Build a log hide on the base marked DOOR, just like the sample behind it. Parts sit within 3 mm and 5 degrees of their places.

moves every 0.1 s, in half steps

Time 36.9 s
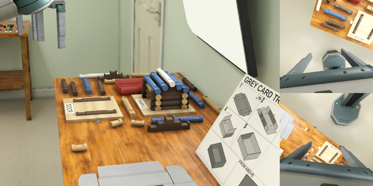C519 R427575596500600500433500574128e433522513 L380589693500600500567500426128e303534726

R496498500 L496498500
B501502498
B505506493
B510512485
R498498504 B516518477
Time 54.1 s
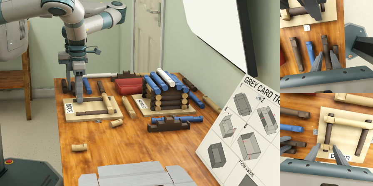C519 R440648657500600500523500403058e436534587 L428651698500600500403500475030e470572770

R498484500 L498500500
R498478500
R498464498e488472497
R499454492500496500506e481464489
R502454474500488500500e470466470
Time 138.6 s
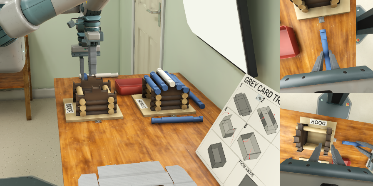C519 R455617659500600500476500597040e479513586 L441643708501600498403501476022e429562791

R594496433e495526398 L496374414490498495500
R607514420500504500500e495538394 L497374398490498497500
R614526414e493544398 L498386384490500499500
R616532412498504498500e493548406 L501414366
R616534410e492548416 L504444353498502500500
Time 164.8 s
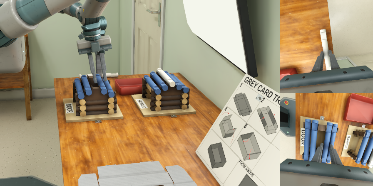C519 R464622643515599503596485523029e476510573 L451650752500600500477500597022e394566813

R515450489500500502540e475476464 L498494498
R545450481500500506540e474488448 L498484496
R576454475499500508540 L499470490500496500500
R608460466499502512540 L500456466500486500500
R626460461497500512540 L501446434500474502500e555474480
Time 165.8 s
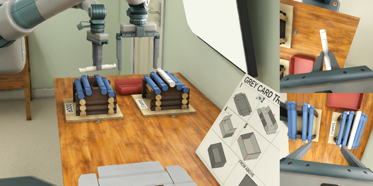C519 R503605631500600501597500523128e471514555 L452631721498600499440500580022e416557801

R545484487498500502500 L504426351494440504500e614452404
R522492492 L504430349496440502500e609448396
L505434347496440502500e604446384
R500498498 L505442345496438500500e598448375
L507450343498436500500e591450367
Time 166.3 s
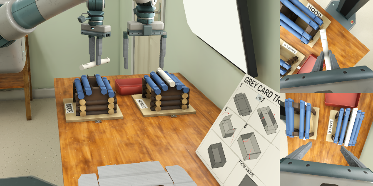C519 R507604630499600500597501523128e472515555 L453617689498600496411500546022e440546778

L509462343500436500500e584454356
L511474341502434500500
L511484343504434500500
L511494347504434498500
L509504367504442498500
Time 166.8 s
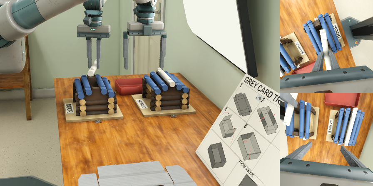C519 R507604630500600500597501523128e472515555 L456613656500600499400500499022e456537744

L506512389504450498500
L503516424502464498500
L501516452500476500500
L500510476
L499504492500494500500
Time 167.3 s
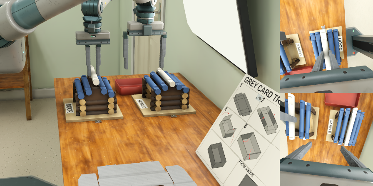C519 R507604630500600500597500523128e472514556 L457616642500600500403500478022e460537726

hold
hold
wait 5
R498498504 L496498504
L496498506
hold
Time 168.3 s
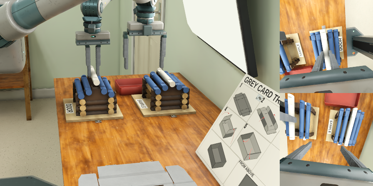C519 R507604630500600500597500523128e472515556 L457616642500600501403500477022e460537726

hold
hold
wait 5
L498500500
L498508500e502504500
L498516500e502506502
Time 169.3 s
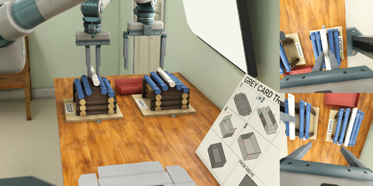C519 R507604630500600500597500523128e472514556 L457617642500600501403500477022e460537726

R496498502 L498524500
L496526500
L498522500
L498514502
hold
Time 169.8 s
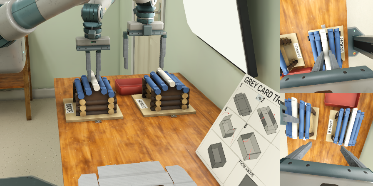C519 R507604630500600500597500523128e472514556 L457622642500600501403500477022e461539725

L498502502498500500510
L498498500498500500505
L496496500
L496492500
L496490502
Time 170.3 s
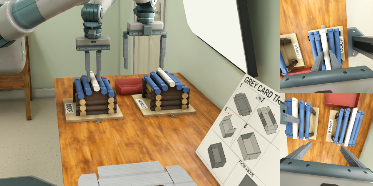C519 R507604630500600500597500523128e472514556 L457622642500600500403500477027e461539726

L498482502
L498470502
L498446500
L498422502500500500540
L498394502502500500540
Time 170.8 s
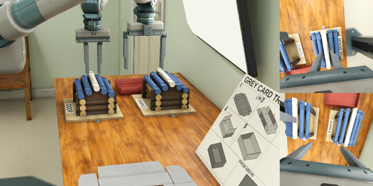C519 R507604630500600500597500523128e472514556 L457612642500600500403500477051e460535726

L496380502500500500540
L496384502500500500540e476430504
L496402502500500500540e478440502
L498428502500500500525e484458499
L498452500e492480499
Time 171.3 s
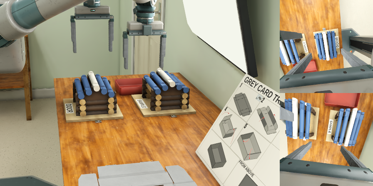C519 R507604630500600500597500523128e472514556 L457591642500600500403500477128e455521727

L498474500
hold
hold
hold
L496498502
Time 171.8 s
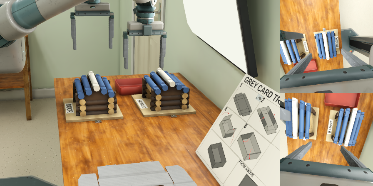C519 R507604630500600500597500523128e472514556 L457589642500600500403500477128e454520727

hold
hold
hold
hold
hold
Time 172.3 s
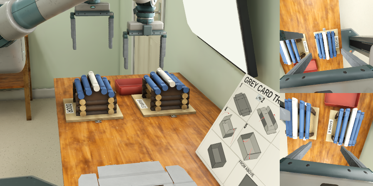C519 R507604630500600500597500523128e472514556 L457589642500600500403500477128e454520727

done
